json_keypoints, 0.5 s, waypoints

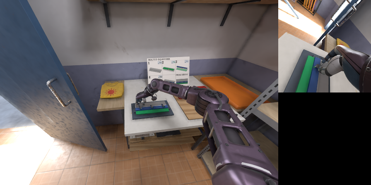R 589 -87 79, -1 -1 -100, 35 94 -1, 7, tips 13 24 104, 13 52 105, 5 36 62, -8 34 55, -17 33 50. Base. Camera 137 -15 551, 78 -11 -62, -14 -99 0
{"arm": {"points": [589.3, -85.6, 198.8, 583.7, -99.3, 79.0, 593.3, -73.7, 78.7], "thumb": [12.7, 24.4, 104.4], "index": [12.9, 52.1, 105.2], "middle": [5.1, 36.5, 61.7], "ring": [-8.0, 33.5, 55.0], "little": [-17.4, 32.9, 49.6]}, "base": [0.0, 0.0, 0.000]}

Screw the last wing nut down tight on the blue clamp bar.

{"arm": {"points": [587.6, -85.0, 198.2, 585.3, -98.4, 78.2, 590.6, -71.5, 78.2], "thumb": [12.7, 25.4, 104.4], "index": [12.9, 53.2, 105.0], "middle": [5.1, 36.5, 62.8], "ring": [-8.0, 33.5, 56.0], "little": [-17.2, 32.9, 49.5]}, "base": [-0.1, 0.0, 0.000]}
